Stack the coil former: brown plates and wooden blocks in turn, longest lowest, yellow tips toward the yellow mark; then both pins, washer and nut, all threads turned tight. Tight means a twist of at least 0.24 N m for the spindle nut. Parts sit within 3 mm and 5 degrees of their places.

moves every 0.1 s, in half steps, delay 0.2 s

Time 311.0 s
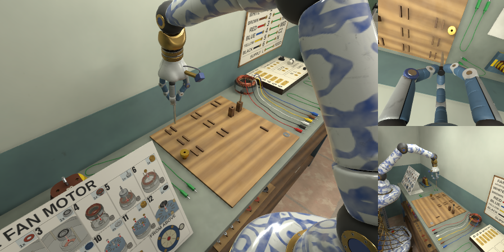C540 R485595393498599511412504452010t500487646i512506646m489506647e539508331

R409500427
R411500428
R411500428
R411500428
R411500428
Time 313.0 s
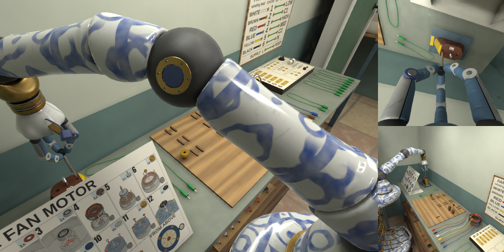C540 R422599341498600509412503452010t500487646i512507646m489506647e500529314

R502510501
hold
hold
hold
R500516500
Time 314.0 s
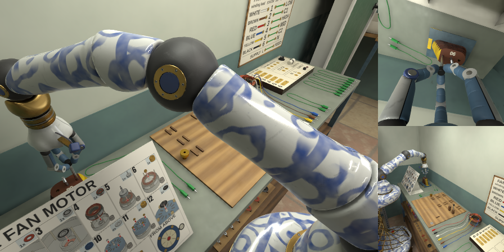C540 R422611342498600508412502452010t500487646i512507646m489506647e499532315

R500546500
R500542500
R501534498
R501526498
R500512500
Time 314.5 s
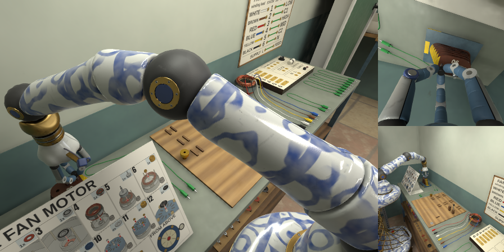C540 R422623342498600508412502452010t500487646i512507646m489506647e498536316

R500504500
hold
hold
Rt500508496i490494494m510495494
Rt500503499i497498498m503498498
Rt500499500i501500500m499500500
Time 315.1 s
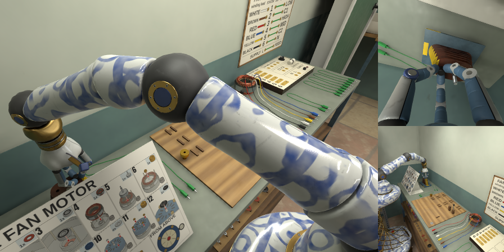C540 R422625342498600508412502452010t500487646i512507646m489506647e498537316

Ri501501500m499500500
Rt500498500i501501500m499501500
Rt500498500i502501500m498501500
Rt500497500i503502500m497502500
Rm498501500
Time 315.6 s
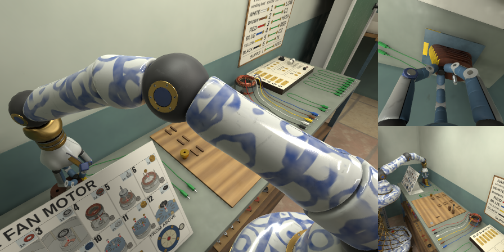C540 R422624342498600508412502452015t500484647i514508646m487507647e498537316

Ri502501500
hold
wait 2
R504478502t500496500i503502501m496503500
R510458507
R528446523i502501500e529462517
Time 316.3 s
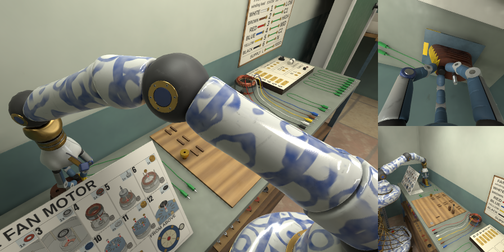C540 R422624342498600508412502452020t500482647i516509646m485508647e498536316

R551446541i501501500
R571456559500504500500
R583468567500508500500
R589480572498512499500
R591490573497516501500
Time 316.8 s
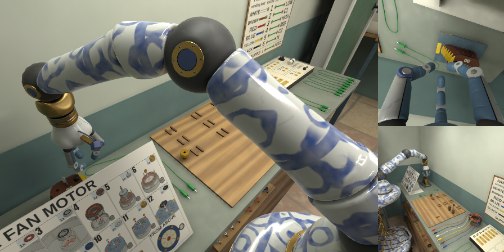C540 R434611352498600508411502454028t500478647i519511647m481511647e510522322

R591496573497518501500
R591496573497520501500
R591498573497522501500
R593500574499522502500
R593500574500520500500
